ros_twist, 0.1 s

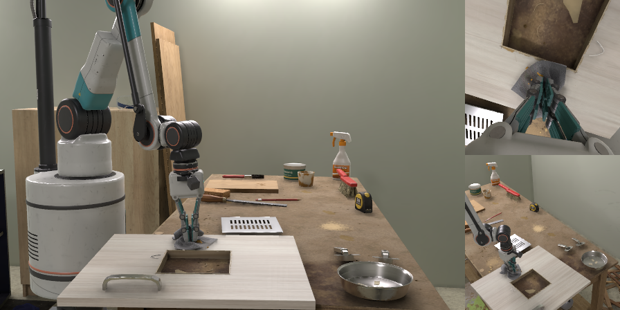R 132 -442 51, 5 -4 -100, -83 56 -7, 7. Camera -566 -1511 414, 61 78 -13, 79 -61 0

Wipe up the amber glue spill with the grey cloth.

twist: {linear: {x: 0.000, y: 0.000, z: 0.000}, angular: {x: 0.00, y: 0.00, z: 0.00}}
gripper: {position: 0.007}
